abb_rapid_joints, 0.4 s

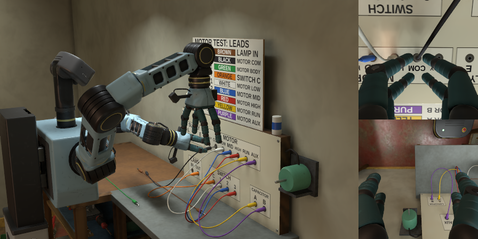R joints 18 136 4 94 -43 108 96, 320 -420 383, 0 0 -100, 0 100 0, 112, tips 19 -66 131, 19 66 131, -19 66 131, -19 -66 131. L joints 91 17 -90 110 20 -92 1, 565 -18 228, 95 0 -32, 0 100 0, 13, tips 18 14 131, 19 -15 131, -19 -14 131, -19 14 131. Torso joints 626. Base. Camera -314 -1515 691, 45 87 -20, 88 -47 -3
T_ROB_R: MoveAbsJ [18.2,135.5,3.9,93.5,-42.6,108.3,95.5], vmax, fine, tool0;
T_ROB_R: g_MoveTo 111.7;
T_ROB_R: Set_thumb [18.6,-65.9,131.1];
T_ROB_R: Set_index [18.6,65.7,131.2];
T_ROB_R: Set_middle [-18.6,65.7,131.2];
T_ROB_R: Set_ring [-18.6,-65.7,131.2];
T_ROB_L: MoveAbsJ [90.9,17.1,-89.9,109.8,19.5,-92.4,0.7], vmax, fine, tool0;
T_ROB_L: g_MoveTo 12.7;
T_ROB_L: Set_thumb [18.3,13.9,131.1];
T_ROB_L: Set_index [18.6,-15.1,130.6];
T_ROB_L: Set_middle [-18.6,-14.0,131.0];
T_ROB_L: Set_ring [-18.6,13.9,131.1];
Set_torso [625.5];
Set_base [0.0,0.0,0.0];

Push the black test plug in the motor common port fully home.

T_ROB_R: MoveAbsJ [17.8,135.9,4.3,92.7,-42.3,108.8,95.2], vmax, fine, tool0;
T_ROB_L: MoveAbsJ [92.3,16.9,-94.1,111.3,14.0,-92.9,4.8], vmax, fine, tool0;
T_ROB_L: g_MoveTo 0.8;
T_ROB_L: Set_thumb [18.3,7.2,131.2];
T_ROB_L: Set_index [18.6,-10.3,131.1];
T_ROB_L: Set_middle [-18.6,-6.1,131.1];
T_ROB_L: Set_ring [-18.6,6.0,131.1];
Set_torso [621.6];
Set_base [0.1,0.0,0.0];
